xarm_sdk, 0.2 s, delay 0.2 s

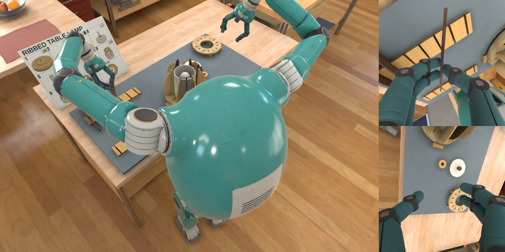R 429 -334 296, 26 22 -94, 81 48 33, 59, tips 0 -39 146, 12 38 147, -12 37 147. L 540 235 130, -33 -29 -90, -20 -91 36, 0, tips 0 8 145, 12 -8 147, -12 -8 146. Base. Camera -346 323 953, 50 -30 -81, -48 -88 2
right.set_servo_cartesian([428.7, -333.6, 296.4, 160.4, -3.5, 121.6])
right.set_gripper_position(400)
right.move_thumb(0.0, -38.8, 145.8)
right.move_index(11.5, 37.8, 147.0)
right.move_middle(-11.5, 37.5, 146.7)
left.set_servo_cartesian([540.2, 234.9, 130.1, 158.1, 14.0, -18.0])
left.set_gripper_position(0)
left.move_thumb(0.0, 8.0, 145.3)
left.move_index(11.5, -7.9, 146.8)
left.move_middle(-11.5, -8.3, 146.3)
base.move(0.0, 0.0, 0.0)

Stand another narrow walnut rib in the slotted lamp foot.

right.set_servo_cartesian([428.5, -333.6, 296.3, 160.4, -3.5, 121.6])
right.set_gripper_position(403)
right.move_thumb(0.0, -39.1, 145.8)
right.move_index(11.5, 38.1, 147.0)
right.move_middle(-11.5, 37.8, 146.7)
left.set_servo_cartesian([542.7, 136.8, 154.2, 141.2, -14.1, -51.4])
left.move_thumb(0.0, -4.7, 139.2)
left.move_index(11.5, 2.3, 142.3)
left.move_middle(-11.5, 1.2, 142.1)
base.move(0.1, 0.0, 0.0)
